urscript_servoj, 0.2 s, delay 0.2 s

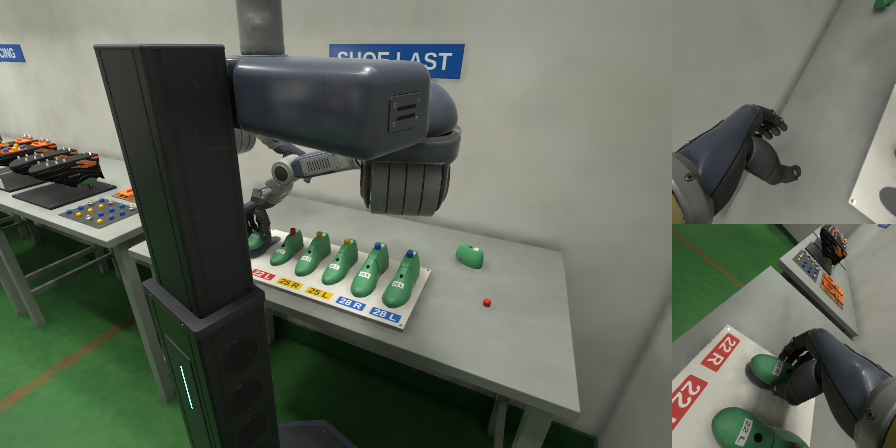R joints -35 84 -108 68 91 -34 -1, 208 324 61, 0 0 -100, -26 97 0, 35, tips 15 22 124, 21 72 125, 4 72 126, -12 68 122, -28 68 109. L joints 97 86 -93 107 93 -51 -12, 421 382 155, 0 0 -100, -94 34 0, 60, tips 15 -9 125, 21 -84 125, 4 -84 125, -12 -85 122, -28 -87 109. Torso joints 592. Base. Camera -311 -438 545, 67 59 -45, 66 -75 0
servoj([-0.6047, 1.4638, -1.8843, 1.1949, 1.5940, -0.5908, -0.0225]) # right
rq_move(162) # right
set_thumb([0.015, 0.022, 0.124]) # right
set_index([0.021, 0.072, 0.125]) # right
set_middle([0.004, 0.072, 0.126]) # right
set_ring([-0.012, 0.068, 0.122]) # right
set_little([-0.028, 0.068, 0.109]) # right
servoj([1.6854, 1.5063, -1.6310, 1.8616, 1.6187, -0.8969, -0.2171]) # left
rq_move(95) # left
set_thumb([0.015, -0.009, 0.125]) # left
set_index([0.021, -0.084, 0.125]) # left
set_middle([0.004, -0.084, 0.125]) # left
set_ring([-0.012, -0.085, 0.122]) # left
set_little([-0.028, -0.087, 0.109]) # left
set_torso([0.592])
set_base([0.000, 0.000, 0.0000])

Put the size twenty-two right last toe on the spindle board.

servoj([-0.6048, 1.4577, -1.8844, 1.1906, 1.5920, -0.5888, -0.0267]) # right
rq_move(202) # right
set_thumb([0.016, 0.050, 0.116]) # right
set_index([0.020, 0.056, 0.121]) # right
set_middle([0.005, 0.061, 0.122]) # right
set_ring([-0.012, 0.065, 0.121]) # right
set_index([0.021, -0.085, 0.125]) # left
set_little([-0.027, -0.087, 0.109]) # left
set_base([0.000, 0.000, 0.0001])
